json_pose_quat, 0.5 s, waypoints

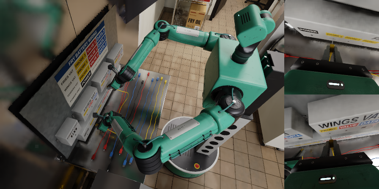R 716 101 206, 61 0 -79, -1 -100 0, 14. L 718 320 61, 60 -1 -80, -1 -100 0, 14. Base. Camera 365 726 1043, 12 -60 -79, -96 -27 5
{"right": {"position": [0.716, 0.101, 0.206], "rotation": [0.000, 0.946, -0.004, 0.325], "gripper": 0.014}, "left": {"position": [0.718, 0.320, 0.061], "rotation": [0.003, 0.948, -0.005, 0.318], "gripper": 0.014}, "base": [0.000, 0.000, 0.000]}

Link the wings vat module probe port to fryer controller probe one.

{"right": {"position": [0.726, 0.102, 0.206], "rotation": [0.001, 0.946, -0.009, 0.325], "gripper": 0.000}, "left": {"position": [0.727, 0.320, 0.061], "rotation": [0.005, 0.947, -0.008, 0.322], "gripper": 0.000}, "base": [0.000, 0.000, 0.001]}
